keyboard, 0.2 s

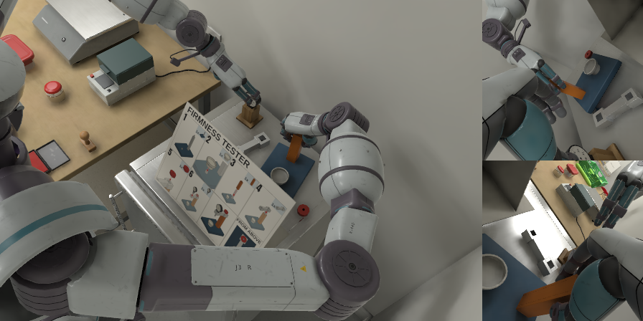R 243 1017 745, 13 96 25, -85 -2 53, 26, tips 22 34 153, 30 80 155, 6 81 154. L 62 959 878, 38 90 23, -68 10 73, 59, tips 22 -18 153, 30 -98 155, 6 -98 154. Base. Camera 1150, 6 84 54, 100 -7 0

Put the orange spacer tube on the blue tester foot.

R> r1 x15 thumb -1 -16 5 index 0 10 3 middle 0 4 1 L> a3 f14 s7 e1 j2 x7 thumb 0 -5 0 index 0 5 0 middle 0 5 0
